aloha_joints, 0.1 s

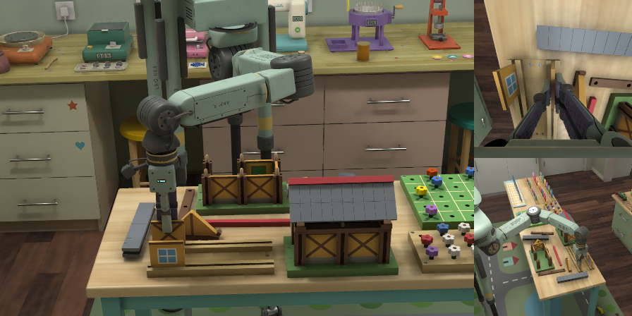R joints -7 100 92 85 80 89 33, 689 -339 72, 0 0 -100, -93 36 0, 5. Torso joints 586. Base. Camera 2012 -675 831, -85 32 -41, 37 93 -3
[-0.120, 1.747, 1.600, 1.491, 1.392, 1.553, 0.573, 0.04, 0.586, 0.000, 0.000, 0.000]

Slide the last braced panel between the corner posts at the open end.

[-0.120, 1.760, 1.589, 1.487, 1.380, 1.566, 0.575, 0.00, 0.586, 0.000, 0.000, 0.000]
